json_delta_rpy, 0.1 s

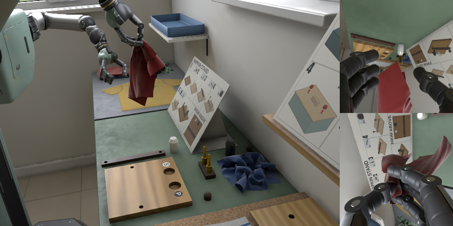R 534 24 431, 50 17 -85, -85 -10 -52, 0, tips 0 -7 145, 23 -3 144, 0 10 149, -23 -3 144. L 420 269 225, 36 -65 -67, 88 48 0, 49, tips 0 35 145, 23 -33 147, 0 -33 147, -23 -33 147. Base. Camera 561 -1077 662, 6 90 -43, 99 -9 -6

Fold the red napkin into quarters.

{}
